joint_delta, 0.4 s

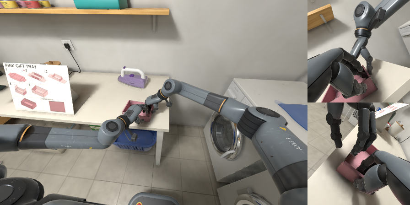R joints 69 33 -71 67 -74 54 129, 566 72 32, 0 0 -100, 7 100 0, 1, tips 17 40 122, 25 58 124, 6 58 123, -13 57 121. L joints 46 83 -86 134 -33 -44 121, 493 107 74, 46 -30 -83, -83 19 -53, 31, tips 16 -23 123, 26 -71 125, 6 -71 124, -15 -71 121. Torso joints 578. Base. Camera 130 9 537, 71 8 -69, 11 -99 0

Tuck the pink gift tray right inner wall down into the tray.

R497495497491499499495499t502514495i499492497m500496498r500498499 L480428500469489420515500t500500500i500499500r500500500 B500500500
